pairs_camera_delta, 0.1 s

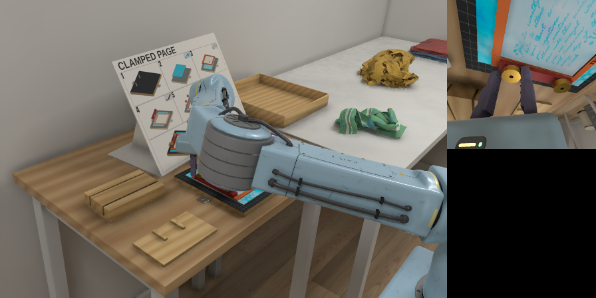R -34 56 1060, -5 88 47, 98 12 -12, 32. Camera 1383, 5 -89 -46

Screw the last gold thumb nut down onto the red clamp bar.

position x=+7 y=-25 z=-6 rotation rx=-0.4 ry=-6.3 rz=-2.1 grip=+8
